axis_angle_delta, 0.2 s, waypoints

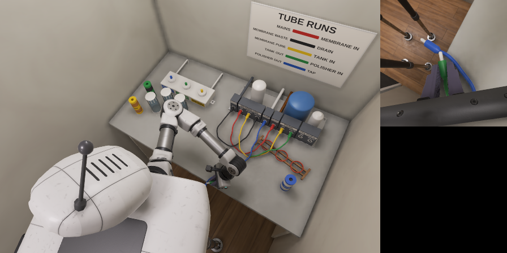R 390 -155 836, -15 47 -87, 95 30 0, 13. Base. Camera 105 -271 1993, 43 22 -87, 20 -97 -15

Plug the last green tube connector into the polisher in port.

position: 0.0 -0.1 0.4; rotation: -0.29 0.42 0.86 0.6; gripper: 0.0
base: 0.0 0.0 0.0
